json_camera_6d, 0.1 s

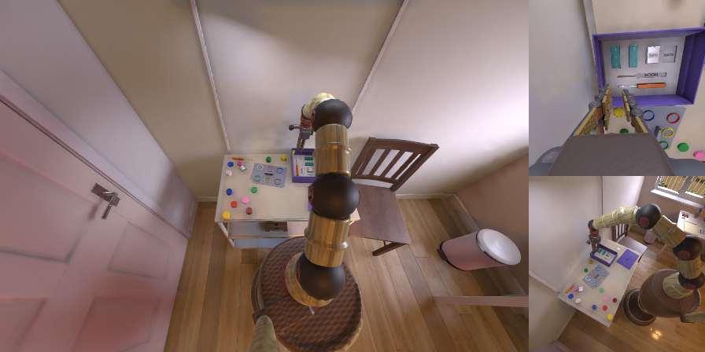R 230 -176 1121, 1 55 84, -5 84 -55, 22. Base. Camera 951, 0 -56 -83
{"arm": {"position": [0.230, -0.176, 1.121], "rotation": [0.999, 0.035, -0.030, -0.046, 0.836, -0.548], "gripper": 0.022}, "base": [0.000, 0.000, 0.000]}

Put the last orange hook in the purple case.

{"arm": {"position": [0.176, -0.174, 1.125], "rotation": [0.998, 0.047, -0.028, -0.055, 0.834, -0.549], "gripper": 0.022}, "base": [0.000, 0.000, 0.000]}
